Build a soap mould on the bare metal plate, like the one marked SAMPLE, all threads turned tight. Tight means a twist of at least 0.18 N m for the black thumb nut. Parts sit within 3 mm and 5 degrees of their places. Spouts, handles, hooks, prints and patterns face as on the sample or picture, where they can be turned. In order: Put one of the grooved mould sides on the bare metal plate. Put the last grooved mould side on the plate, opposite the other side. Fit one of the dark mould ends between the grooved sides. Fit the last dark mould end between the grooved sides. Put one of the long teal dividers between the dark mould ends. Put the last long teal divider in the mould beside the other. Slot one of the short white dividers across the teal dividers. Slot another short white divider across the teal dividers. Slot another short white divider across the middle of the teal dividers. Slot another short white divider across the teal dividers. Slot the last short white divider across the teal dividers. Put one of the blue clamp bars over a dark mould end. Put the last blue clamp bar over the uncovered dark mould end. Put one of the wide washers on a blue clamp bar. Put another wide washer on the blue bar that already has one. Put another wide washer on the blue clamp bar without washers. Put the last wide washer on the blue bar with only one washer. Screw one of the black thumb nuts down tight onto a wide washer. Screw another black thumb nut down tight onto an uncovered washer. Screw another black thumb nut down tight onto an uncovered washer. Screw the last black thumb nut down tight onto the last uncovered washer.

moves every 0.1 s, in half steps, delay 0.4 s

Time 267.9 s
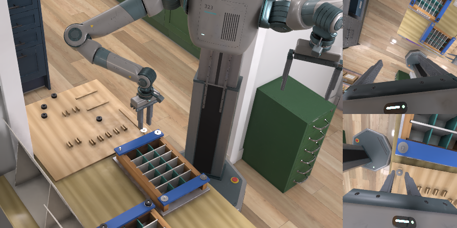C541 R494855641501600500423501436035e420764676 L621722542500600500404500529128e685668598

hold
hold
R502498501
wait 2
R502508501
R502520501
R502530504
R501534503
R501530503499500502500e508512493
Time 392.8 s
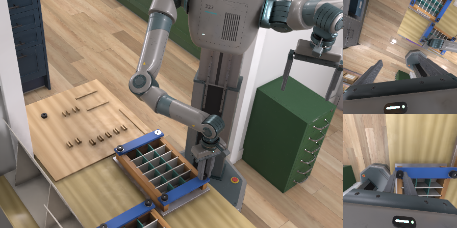C541 R556848562500600500412500453024e492780619 L621722542500600500404500529128e685667598

hold
hold
hold
hold
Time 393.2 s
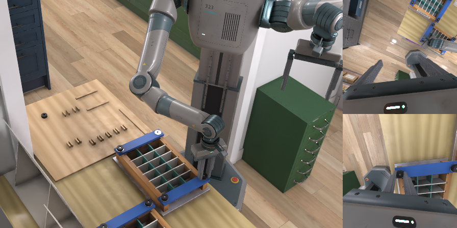C541 R556848562500600500407500464024e493781619 L621722542500600500404500529128e685667598

R499498502498504499511
hold
hold
hold
R494488506500500500500
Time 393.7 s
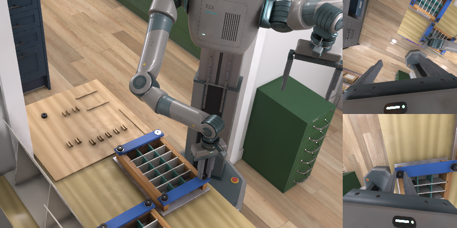C541 R556848562500600500406500465025e493781619 L621722542500600500404500529128e685667598

R487472511
R461460524500502500503
R425458543500506500500
R388464563500510500500
R360472579500514500500e365504563
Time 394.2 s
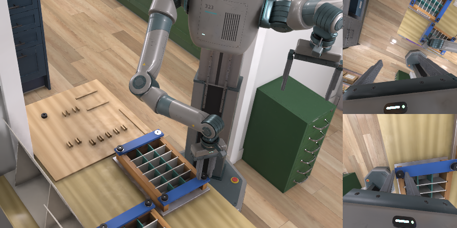C541 R556848562500600500406500466035e492781620 L621722542500600500404500529128e685667598

R347480588502516501500e354502578
R339484592502518501500
R338488594503518499500
R338488594503516499500
